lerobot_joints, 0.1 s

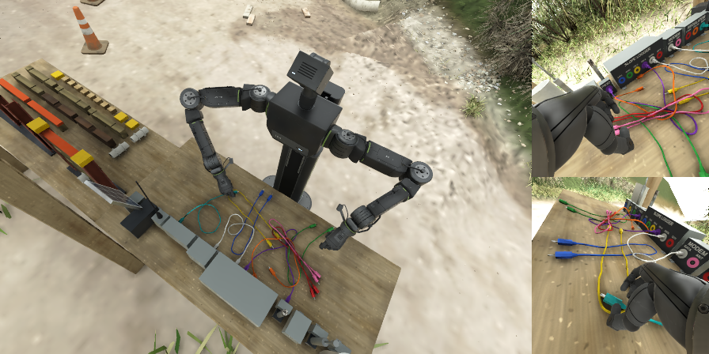R joints 82 61 -123 117 91 -18 -2, 366 -143 22, -27 21 -94, 62 78 0, 15, tips 14 20 90, 14 59 92, 5 37 62, -8 33 55, -18 33 49. L joints 97 104 -107 129 80 -43 27, 391 350 171, -2 -26 -97, -100 9 0, 16, tips 14 -20 90, 14 -59 91, 5 -36 62, -9 -34 56, -18 -33 50. Torso joints 752. Base. Camera 846 255 1182, -48 -23 -85, -55 83 9
{"right_j1.pos": 82.2, "right_j2.pos": 61.2, "right_j3.pos": -123.5, "right_j4.pos": 117.0, "right_j5.pos": 91.1, "right_j6.pos": -17.7, "right_j7.pos": -2.1, "right_grip.pos": 18, "right_thumb_x.pos": 14.1, "right_thumb_y.pos": 20.3, "right_thumb_z.pos": 90.2, "right_index_x.pos": 14.4, "right_index_y.pos": 58.8, "right_index_z.pos": 91.7, "right_middle_x.pos": 4.8, "right_middle_y.pos": 36.7, "right_middle_z.pos": 62.3, "right_ring_x.pos": -8.0, "right_ring_y.pos": 33.5, "right_ring_z.pos": 55.0, "right_little_x.pos": -18.3, "right_little_y.pos": 33.1, "right_little_z.pos": 49.4, "left_j1.pos": 96.5, "left_j2.pos": 103.9, "left_j3.pos": -106.7, "left_j4.pos": 129.1, "left_j5.pos": 80.0, "left_j6.pos": -43.2, "left_j7.pos": 26.8, "left_grip.pos": 19, "left_thumb_x.pos": 13.7, "left_thumb_y.pos": -19.6, "left_thumb_z.pos": 90.3, "left_index_x.pos": 14.1, "left_index_y.pos": -59.3, "left_index_z.pos": 91.3, "left_middle_x.pos": 5.2, "left_middle_y.pos": -36.4, "left_middle_z.pos": 62.0, "left_ring_x.pos": -8.6, "left_ring_y.pos": -33.8, "left_ring_z.pos": 55.7, "left_little_x.pos": -18.0, "left_little_y.pos": -32.5, "left_little_z.pos": 50.1, "t1.pos": 752.1, "forward.pos": 0.0, "left.pos": 0.0, "turn_left.pos": 0.0}

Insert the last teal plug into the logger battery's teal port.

{"right_j1.pos": 78.7, "right_j2.pos": 60.0, "right_j3.pos": -122.3, "right_j4.pos": 114.9, "right_j5.pos": 90.2, "right_j6.pos": -16.4, "right_j7.pos": -2.9, "right_grip.pos": 19, "right_thumb_x.pos": 14.2, "right_thumb_y.pos": 19.7, "right_thumb_z.pos": 91.0, "right_index_x.pos": 14.4, "right_index_y.pos": 58.8, "right_index_z.pos": 91.7, "right_middle_x.pos": 4.8, "right_middle_y.pos": 36.7, "right_middle_z.pos": 62.2, "right_ring_x.pos": -8.0, "right_ring_y.pos": 33.5, "right_ring_z.pos": 55.1, "right_little_x.pos": -17.7, "right_little_y.pos": 32.9, "right_little_z.pos": 48.9, "left_j1.pos": 96.6, "left_j2.pos": 104.0, "left_j3.pos": -106.6, "left_j4.pos": 129.1, "left_j5.pos": 80.2, "left_j6.pos": -43.3, "left_j7.pos": 26.8, "left_grip.pos": 20, "left_thumb_x.pos": 13.6, "left_thumb_y.pos": -19.5, "left_thumb_z.pos": 90.1, "left_index_x.pos": 13.6, "left_index_y.pos": -59.5, "left_index_z.pos": 91.2, "left_middle_x.pos": 5.3, "left_middle_y.pos": -36.4, "left_middle_z.pos": 62.1, "left_ring_x.pos": -8.7, "left_ring_y.pos": -33.7, "left_ring_z.pos": 55.0, "left_little_x.pos": -17.3, "left_little_y.pos": -32.5, "left_little_z.pos": 49.4, "t1.pos": 751.2, "forward.pos": -0.1, "left.pos": 0.0, "turn_left.pos": 0.0}
